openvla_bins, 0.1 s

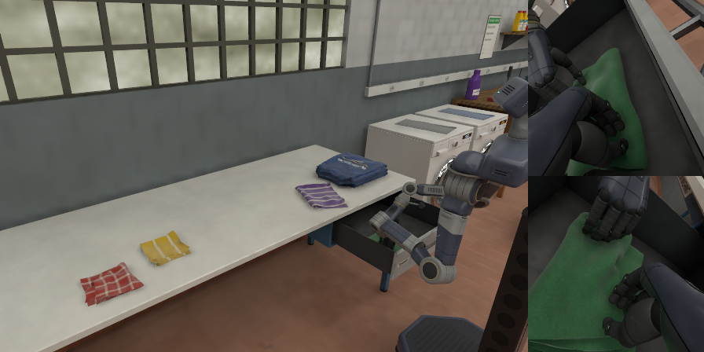R 617 280 1766, 1 92 40, -87 20 -45, 20, tips 15 31 124, 21 65 125, 5 66 125, -13 66 122, -27 68 109. L 562 342 1630, 1 91 42, -64 32 -70, 10, tips 15 -35 124, 21 -60 125, 4 -60 125, -13 -60 122, -28 -62 109. Base. Camera 1611, 0 -92 -40

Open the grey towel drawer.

128 128 128 128 128 128 48 128 132 128 128 126 128 128 126 128 128 127 128 128 127 128 128 128 128 128 128 128 33 128 128 128 128 128 128 128 128 128 128 128 128 128 128 128 128 128 128
